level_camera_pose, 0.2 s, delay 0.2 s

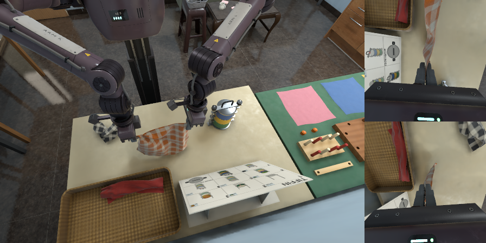R -182 598 278, 2 100 -7, -24 7 97, 3. L 29 598 331, -16 98 -10, -24 6 97, 2. Base. Camera 844, 1 86 51, 100 -1 0
R455650320502600493476507597003 L507650333484598490476506597002 B500500500

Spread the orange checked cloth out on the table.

R452657328502599489477511597000 L505657341486598486476510597000
